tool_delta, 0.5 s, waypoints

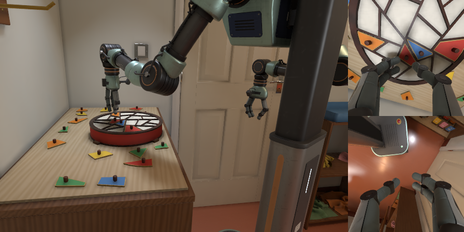R 410 306 1074, 0 100 1, -60 -1 80, 25, tips 0 -22 146, 12 21 146, -12 21 146. L -251 264 948, 0 100 0, 52 0 -85, 25, tips 0 22 146, 12 -20 146, -12 -20 146. Base. Camera 382, 1 29 96, 100 -3 0

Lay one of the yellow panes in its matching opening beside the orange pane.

R498504501500500500499t500500500i500500500m500500500 L502496501500500500499t500500500i500500500m500500500 B593446501
